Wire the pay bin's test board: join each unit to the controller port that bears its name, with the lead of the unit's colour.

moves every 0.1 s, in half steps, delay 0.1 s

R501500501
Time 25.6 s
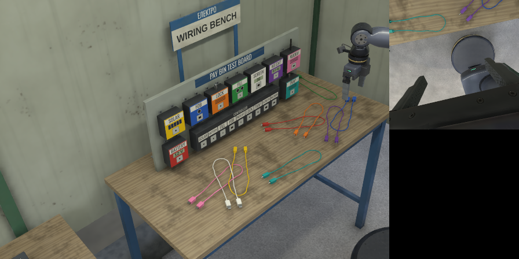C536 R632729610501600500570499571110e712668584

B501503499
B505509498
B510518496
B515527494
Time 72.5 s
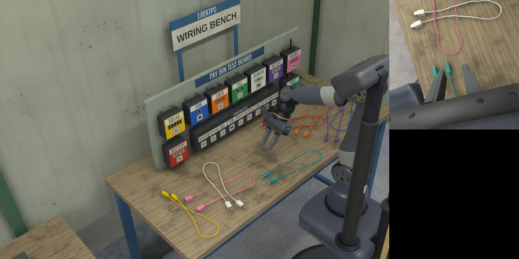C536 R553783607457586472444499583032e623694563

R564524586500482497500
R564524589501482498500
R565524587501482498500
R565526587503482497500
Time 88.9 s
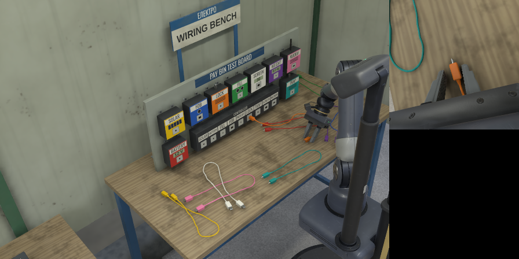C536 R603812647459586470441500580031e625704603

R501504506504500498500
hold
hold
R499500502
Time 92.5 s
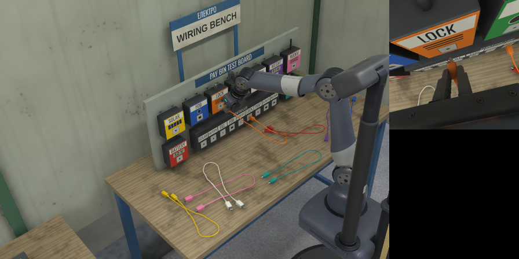C536 R513763646469586539578499563014e602698577

hold
hold
R503498500
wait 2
R499500507
R495500512500498500500
R494500513502496501500
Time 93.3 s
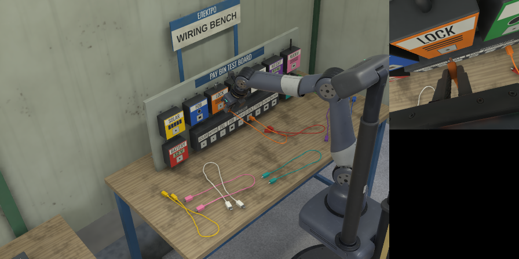C536 R513763647469586539577499564014e601698578

R493500512
R493500512
R490498512
R489498514
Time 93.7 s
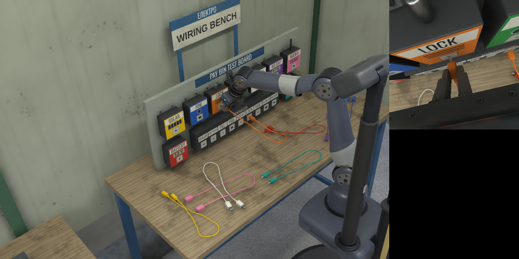C536 R511763650468586539576499565014e599699580

R489498520502502501500
R484498523503500503500
R480498528506500505500
R484498523
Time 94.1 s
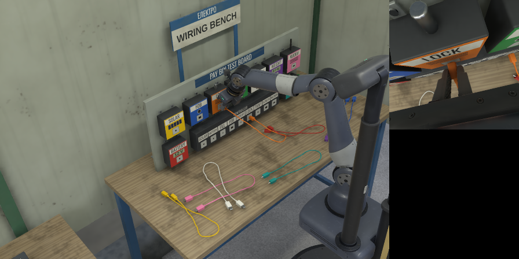C536 R509763651468587539576499565014e597700582

R486498520
R495498512503500505500
R502498504502500504500
R503498503502500501500
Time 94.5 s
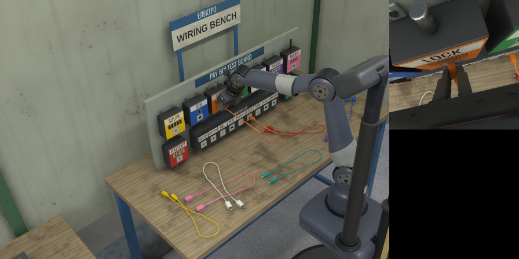C536 R509763651468587538576500565014e597700582

hold
hold
R502498504502500501517
hold
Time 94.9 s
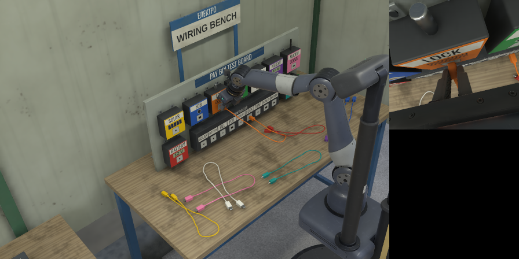C536 R509763652468586539576500565018e597700581

hold
hold
R504496498
R509484492
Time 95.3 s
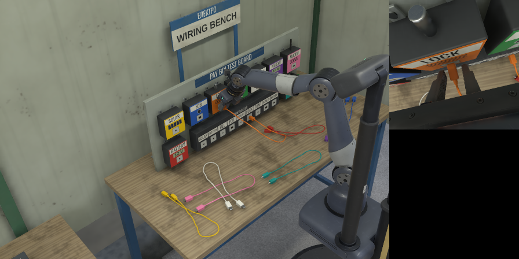C536 R509763652467586539576499565031e598700581

R520472485
R548462480498502499500
R576460480
R598470488
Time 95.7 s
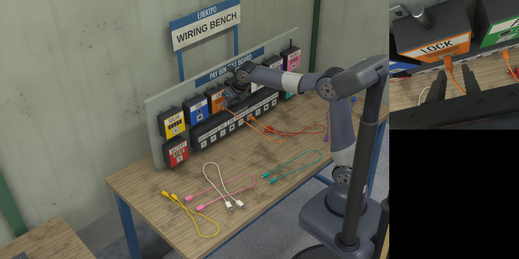C536 R516757648468586539577499564031e602698578

R609484494500502500500
R612496499
R610506505
R606520512498502499500
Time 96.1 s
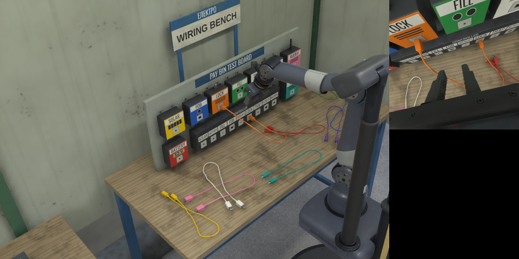C536 R540754647468586539577500563031e619694568

R603534520500504497500
R590552530
R572566539500502500500
R553582546500502500500
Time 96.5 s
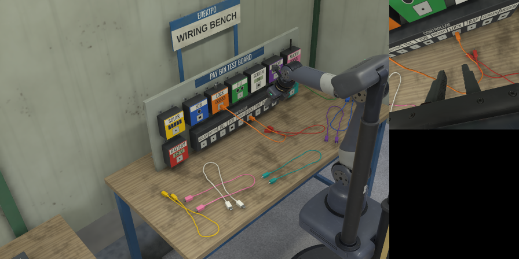C536 R562766653469587539578500562031e625694561

R536590548
R518596551501502498500
R505594551
R495594550500502500500
